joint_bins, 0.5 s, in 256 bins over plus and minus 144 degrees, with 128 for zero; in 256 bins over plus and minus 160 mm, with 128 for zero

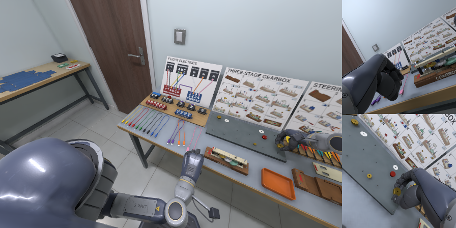R joints 60 90 -101 79 86 -43 10, 596 -329 69, 0 0 -100, 98 21 0, 17, tips 15 31 124, 24 63 125, 6 64 125, -10 43 56, -22 41 51. L joints -75 -17 3 116 -83 -73 86, 373 13 69, 76 -7 -65, -65 -9 -75, 0, tips 21 -44 80, 18 -48 125, 6 -43 74, -10 -40 66, -22 -38 60. Torso joints 507. Base. Camera 106 34 571, 64 31 -70, 43 -90 0

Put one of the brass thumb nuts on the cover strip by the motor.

129 129 130 135 132 126 121 8 128 127 129 128 128 128 128 128 128 128 128 128 128 128 128 128 128 128 128 128 128 128 0 128 128 128 128 128 128 128 128 128 128 128 128 128 128 128 129 128 128 128
